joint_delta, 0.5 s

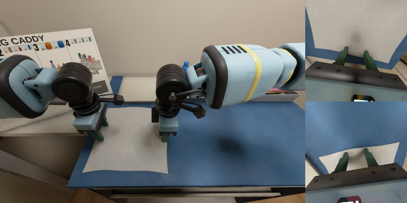R joints 137 20 -104 111 -80 77 -3, 435 -42 20, 1 0 -100, -100 0 -1, 47. L joints 128 45 -95 121 94 -87 -15, 439 178 22, 0 0 -100, -100 0 0, 47. Torso joints 335. Base. Head 0 45. Camera 219 0 388, 71 0 -71, 0 -100 0

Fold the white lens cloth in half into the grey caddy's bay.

R496499497500494497502500 L495500498500494503500500 B500500500
